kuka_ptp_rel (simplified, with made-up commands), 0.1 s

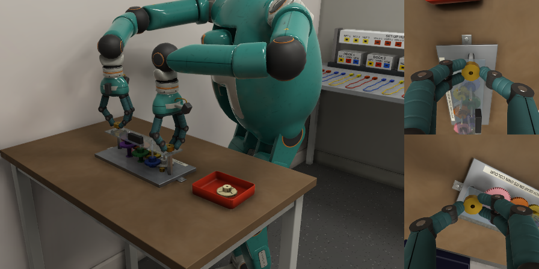R joints 94 22 -81 69 88 -81 -75, 506 25 102, -1 0 -100, -77 64 1, 18, tips 0 -18 145, 12 16 146, -12 17 146. L joints 59 68 -53 112 -102 88 74, 420 271 102, 0 1 -100, 94 34 0, 18, tips 0 19 145, 12 -16 146, -12 -17 146. Torso joints 472. Base. Camera 741 1223 506, -38 -86 -35, -92 40 0

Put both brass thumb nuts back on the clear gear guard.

R: PTP_REL {A1 -0.13, A2 -0.45, A3 0.36, A4 -0.57, A5 -0.50, A6 -0.62, A7 11.74}
R: GRIP(3.1)
L: PTP_REL {A1 0.34, A2 0.23, A3 -0.57, A4 0.19, A5 0.16, A6 -0.41, A7 -11.61}
L: GRIP(3.5)
